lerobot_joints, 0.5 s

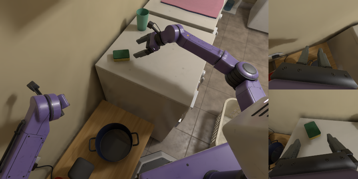R joints 86 27 100 66 93 57 -51, 703 -26 937, 39 70 -60, 89 -45 6, 92. L joints 142 93 56 127 42 102 18, 473 399 954, 51 15 -85, 27 -96 0, 32. Torso joints 624. Camera 124 182 1529, 49 -16 -86, -30 -95 1
{"right_j1.pos": 86.3, "right_j2.pos": 27.1, "right_j3.pos": 100.4, "right_j4.pos": 65.6, "right_j5.pos": 93.2, "right_j6.pos": 56.5, "right_j7.pos": -50.8, "right_grip.pos": 98, "left_j1.pos": 142.1, "left_j2.pos": 92.8, "left_j3.pos": 55.6, "left_j4.pos": 127.3, "left_j5.pos": 42.2, "left_j6.pos": 102.1, "left_j7.pos": 18.0, "left_grip.pos": 34, "t1.pos": 624.2}

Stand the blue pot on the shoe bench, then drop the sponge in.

{"right_j1.pos": 84.9, "right_j2.pos": 25.3, "right_j3.pos": 100.4, "right_j4.pos": 63.5, "right_j5.pos": 93.4, "right_j6.pos": 55.0, "right_j7.pos": -51.9, "right_grip.pos": 98, "left_j1.pos": 142.1, "left_j2.pos": 92.8, "left_j3.pos": 55.6, "left_j4.pos": 127.3, "left_j5.pos": 42.2, "left_j6.pos": 102.1, "left_j7.pos": 18.0, "left_grip.pos": 34, "t1.pos": 624.2}
